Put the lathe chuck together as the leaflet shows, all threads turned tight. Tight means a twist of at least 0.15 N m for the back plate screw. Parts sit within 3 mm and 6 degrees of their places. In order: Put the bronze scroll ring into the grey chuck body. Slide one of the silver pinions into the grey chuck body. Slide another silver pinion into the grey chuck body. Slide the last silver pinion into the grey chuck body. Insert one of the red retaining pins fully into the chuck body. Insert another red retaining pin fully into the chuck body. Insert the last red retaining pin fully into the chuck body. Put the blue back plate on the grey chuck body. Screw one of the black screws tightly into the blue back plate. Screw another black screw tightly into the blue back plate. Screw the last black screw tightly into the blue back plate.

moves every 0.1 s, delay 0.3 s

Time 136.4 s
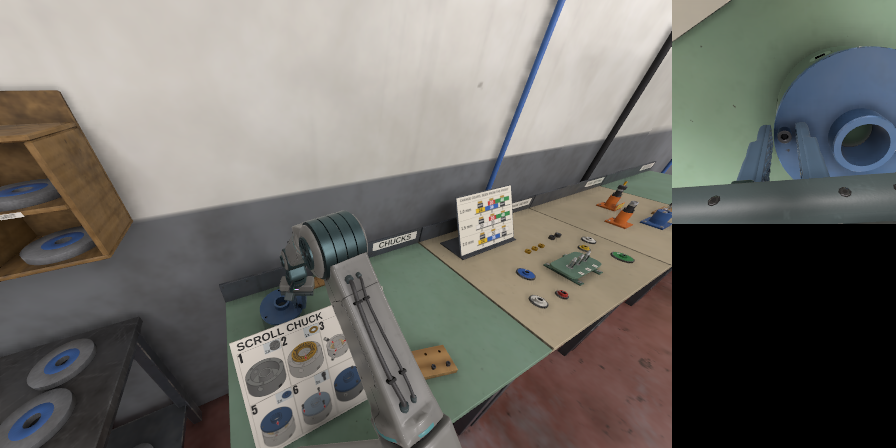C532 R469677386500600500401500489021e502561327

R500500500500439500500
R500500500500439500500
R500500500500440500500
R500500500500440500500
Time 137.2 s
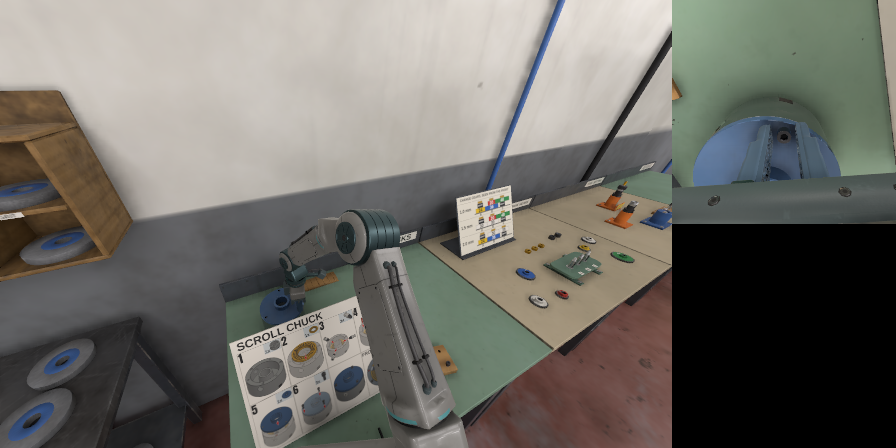C532 R469677386500600501530501405021e517563336

R500500500500439500500
R500500500500439500500
R500500499500440500500
R500500500500441500500
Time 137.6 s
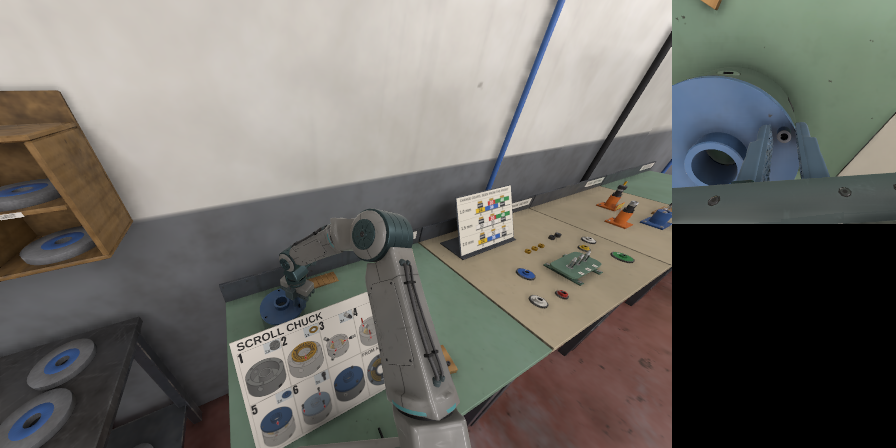C532 R469677386500600501596500473021e527568342

R501500500500449500500
R500499501500463500500
R500500500500478500500
R500500500500490500500
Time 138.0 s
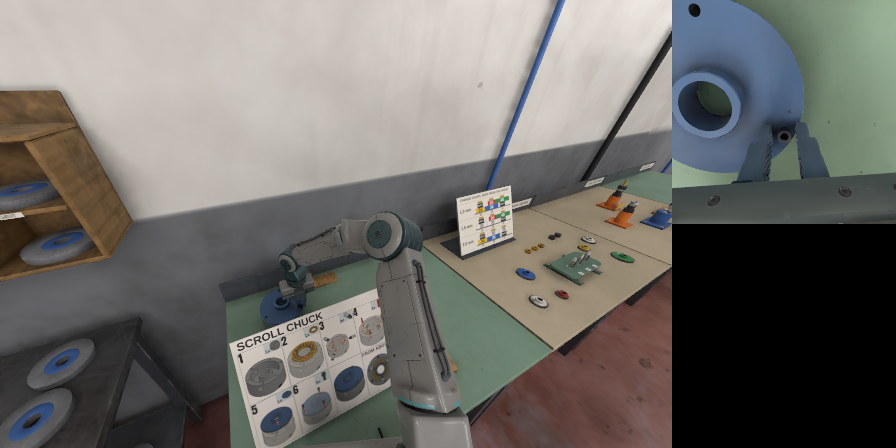C532 R469677386500600501583499556021e533573346

hold
hold
R500500499500501500479
hold
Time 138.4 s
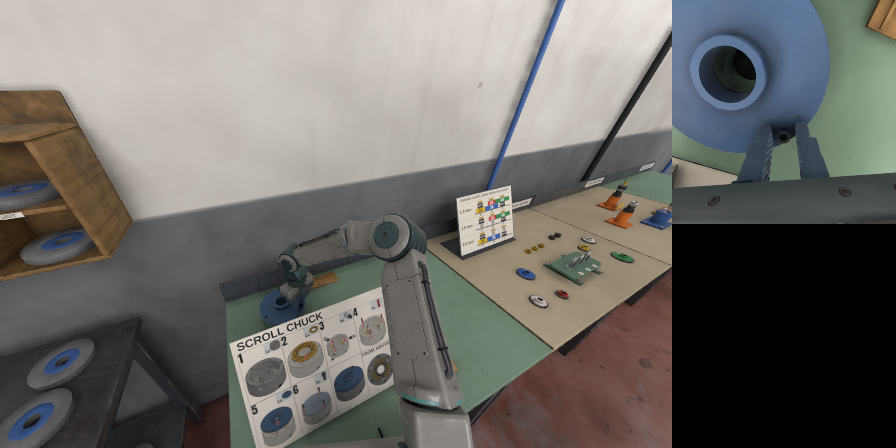C532 R469677386500600501564499577021e534574347

hold
hold
hold
hold
hold
